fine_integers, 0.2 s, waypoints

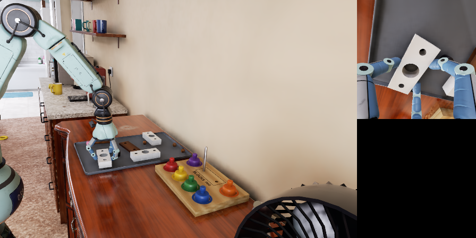R 418 1 989, 4 5 -100, 100 6 5, 57, tips 0 -42 142, 29 17 140, -29 17 140. Base. Camera 381 -1034 1480, 29 91 -30, 96 -29 6
41776,87,98943,-21434,-22883,-1052,5719,0,-4162,14223,2943,1737,13997,-2921,1739,13989,0,0,0

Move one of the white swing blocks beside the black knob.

41771,87,98967,-21433,-22878,-1047,5537,0,-4262,14323,2943,1737,14097,-2921,1739,14089,0,-6,0
